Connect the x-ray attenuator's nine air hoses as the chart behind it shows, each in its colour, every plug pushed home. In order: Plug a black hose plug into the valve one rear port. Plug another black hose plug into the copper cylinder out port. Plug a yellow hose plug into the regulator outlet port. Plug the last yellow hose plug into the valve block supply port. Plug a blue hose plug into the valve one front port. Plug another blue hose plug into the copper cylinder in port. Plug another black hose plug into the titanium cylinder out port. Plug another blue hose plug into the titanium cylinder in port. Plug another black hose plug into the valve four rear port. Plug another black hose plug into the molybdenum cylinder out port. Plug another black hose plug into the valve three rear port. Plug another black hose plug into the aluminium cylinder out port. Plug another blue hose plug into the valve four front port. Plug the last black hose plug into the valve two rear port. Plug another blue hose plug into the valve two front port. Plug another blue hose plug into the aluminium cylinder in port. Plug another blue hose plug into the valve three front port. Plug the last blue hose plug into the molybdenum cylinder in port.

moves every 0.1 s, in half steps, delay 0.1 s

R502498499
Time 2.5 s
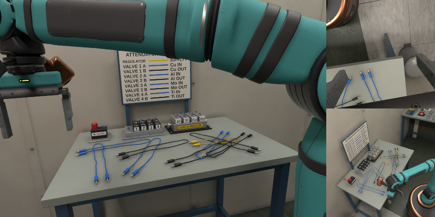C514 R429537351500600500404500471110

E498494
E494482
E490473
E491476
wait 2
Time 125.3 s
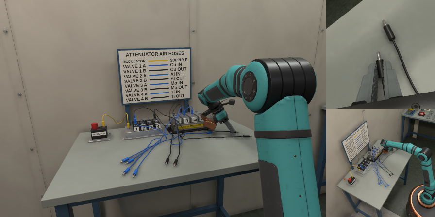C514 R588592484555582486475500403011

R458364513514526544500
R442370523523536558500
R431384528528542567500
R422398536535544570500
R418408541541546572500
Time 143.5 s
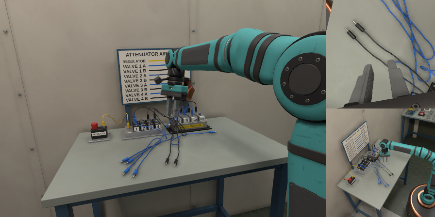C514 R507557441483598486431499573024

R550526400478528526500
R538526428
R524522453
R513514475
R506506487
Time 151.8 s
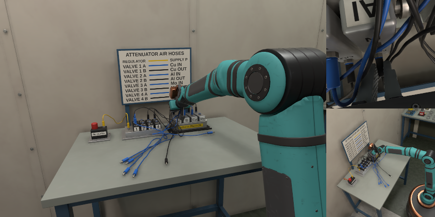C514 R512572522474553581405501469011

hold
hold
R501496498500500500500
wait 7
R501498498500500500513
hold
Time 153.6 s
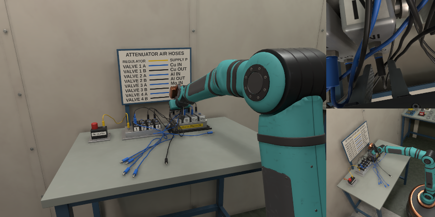C514 R512571522474554580405501469024

R531438426496494499500
R543434413480478491500
R550442413463462484500
R550458425452446474500
R550472437446438469500
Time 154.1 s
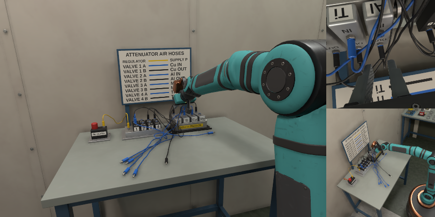C514 R517562509470560574408501461024

R551486447445434463500
R556494455445434459500
R559504461449434455500
R560508463455434449500
R562514467459436445500
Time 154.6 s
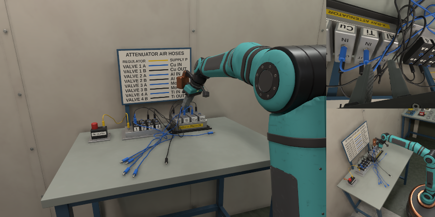C514 R527559499465587535432502427024

R562518469463436440500
R561522473467436438500
R560524477472436435500
R560528479479436435500
R560528478486440437500
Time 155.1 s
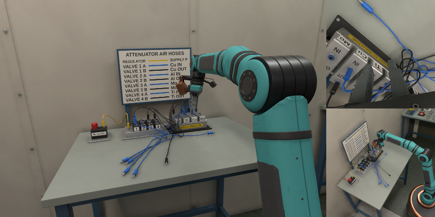C514 R539563494494600503469501405024

R563534479492448446500
R560536479496460456500
R551534484498474472500
R538526487500486484500
R522516492
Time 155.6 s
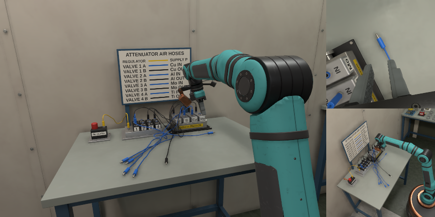C514 R551570490526596501502500400024

hold
hold
hold
hold
R512514497500494492500
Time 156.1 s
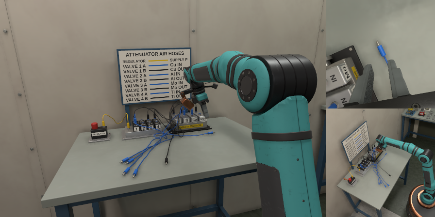C514 R553572490529596501504500400024

R524534497501486482500
R532566498504472462500
R530588498508462446500
R520604498509464449500
R509602497508472461500
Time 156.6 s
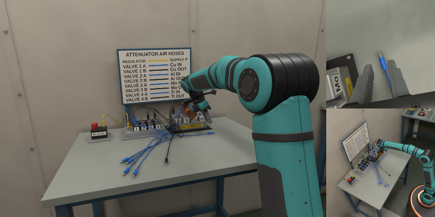C514 R558582490546588508518500402024

R504580499
R500552498505492489494
R501526498503496497500
hold
hold
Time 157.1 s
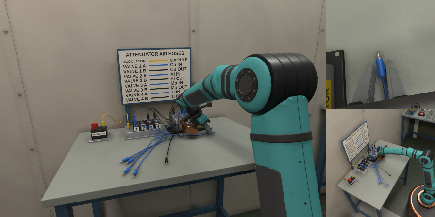C514 R559595490557581516527500404018

R501498498500500500482
hold
hold
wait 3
R499482498
R499464498
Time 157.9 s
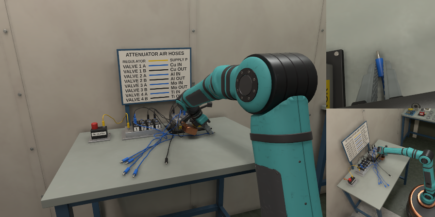C514 R559596490557581516527500404011

R495426496498506506500
R485396494496512513500
R461382489494530529500
R434386483494546546500
R415410479495558560500
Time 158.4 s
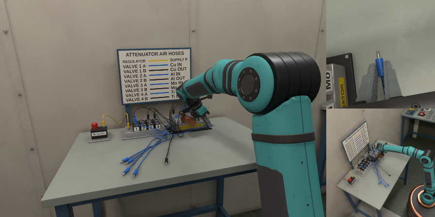C514 R557583489552584512522500402011

R402432477498564566500
R398452474503566570500
R394464475509568572500
R393472475517568571500
R392476476524568571500
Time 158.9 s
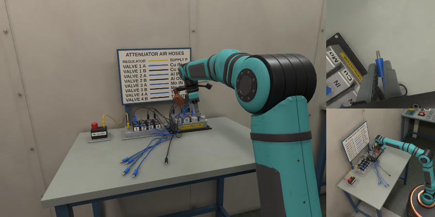C514 R539570485515599498481501402011

R391480477530568568500
R391484478536568565500
R392486480542570562500
R391490483547570558500
R393494491553570553500
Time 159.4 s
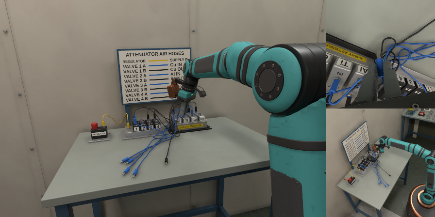C514 R519566481476595520440501420011

R392500501556568546500
R398508521556564540500
R403516540553558532500
R414522564545544525500
R424524580536532518500
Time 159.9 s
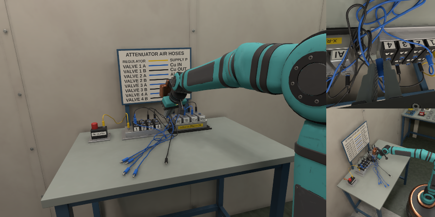C514 R499567483470572562411501455011

R439522587523518512500
R454520583
R469512565508504503500
R480506546
R489502526
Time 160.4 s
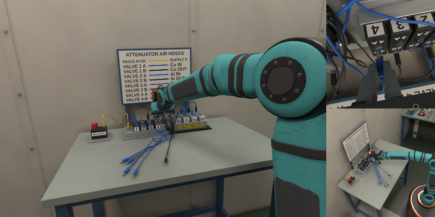C514 R488571499474559576405500468011

hold
hold
hold
hold
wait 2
R503500499
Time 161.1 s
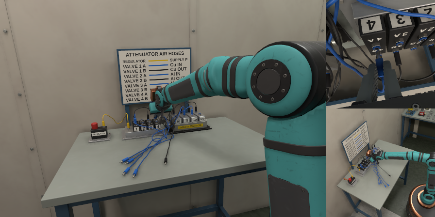C514 R486572502475558577405500469011

R503502499
R503508499
R501512498
R501518498
R501524498
R501532498
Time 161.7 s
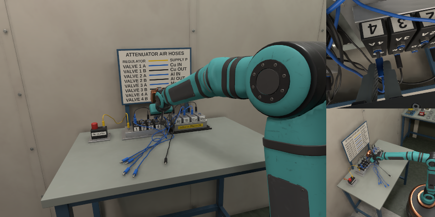C514 R486574502475558577405500469011

R500538500
R501532498
R500528500
R500508500
R500496500
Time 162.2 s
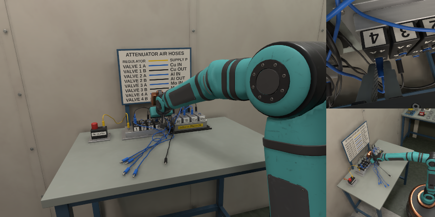C514 R486576502474556579405500469011

R500494500
hold
hold
hold
R501494498500500500513
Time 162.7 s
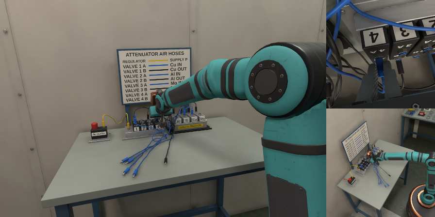C514 R486576502475559577405500469011

hold
hold
hold
R501494496
R504490487
R509482472
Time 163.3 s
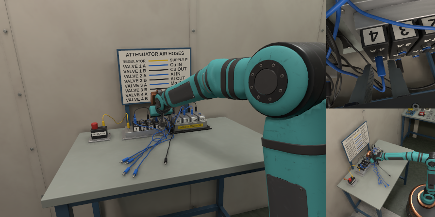C514 R486576502475559577405500469024

R519468443
R526456414496502499500
R531450386482508496500
R533450368465514491500
R530460365444522486500
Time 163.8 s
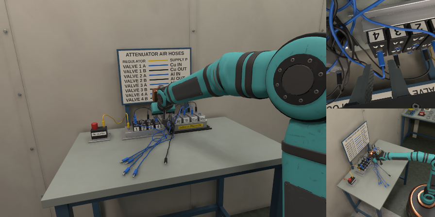C514 R490569489477562575404500470024

R525468368428526483500
R520478373417530484500
R516484376413532486500
R513488376410532490500
R514490375410532491500
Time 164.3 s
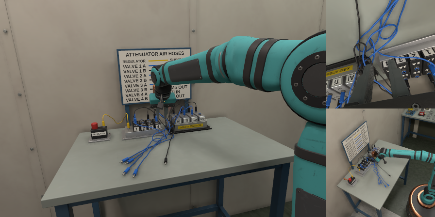C514 R495565465494591541401499488024

R512496375408532495500
R510502374408532499500
R509510374410530503500
R509516374416528507500
R507524383434522507500
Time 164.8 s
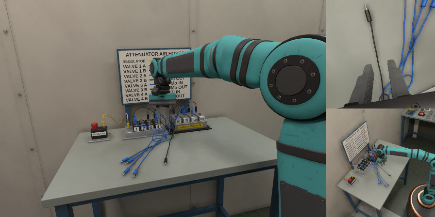C514 R497566441498599485400500510024

R508528396452516506500
R504526422472510504500
R503522445
R500516469
hold
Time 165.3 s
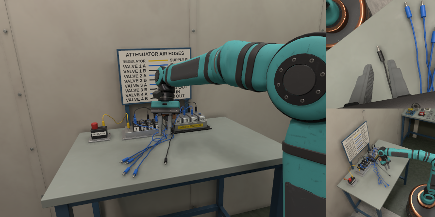C514 R498571425492592461402500519024

hold
hold
hold
R502516489496496501500
R501538484488492502500
R502570479476482503500
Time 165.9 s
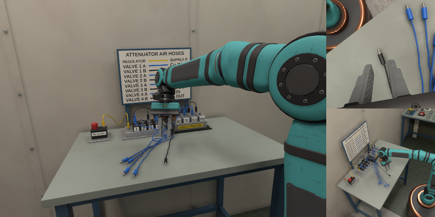C514 R498572423492591460402500519024

R500596480464476505500
R502608486466476503500
R501604490474482503500
R501578494
R502548494494496500494
